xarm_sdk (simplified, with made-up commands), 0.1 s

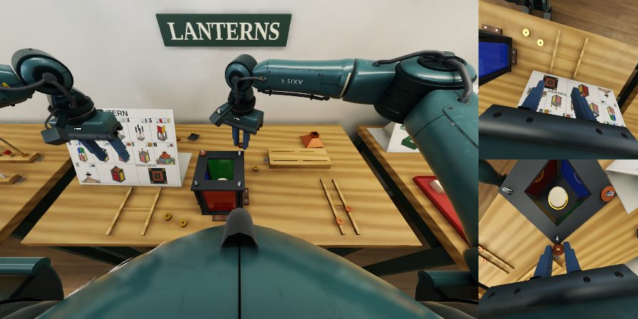R 480 -5 220, 0 0 -100, 51 86 0, 22. L 400 341 250, -2 1 -100, -1 100 1, 52. Base. Head 0 49. Camera 108 0 565, 66 0 -75, 0 -100 0
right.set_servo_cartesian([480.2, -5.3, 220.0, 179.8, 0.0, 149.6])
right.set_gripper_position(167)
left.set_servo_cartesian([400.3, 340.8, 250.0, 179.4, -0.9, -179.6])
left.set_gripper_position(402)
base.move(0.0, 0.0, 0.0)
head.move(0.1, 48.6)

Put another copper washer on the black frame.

right.set_servo_cartesian([475.2, -3.3, 217.0, 179.8, 0.0, 149.7])
right.set_gripper_position(2)
left.set_servo_cartesian([400.2, 340.8, 250.0, 179.4, -0.9, -179.6])
base.move(0.2, 0.2, 0.0)
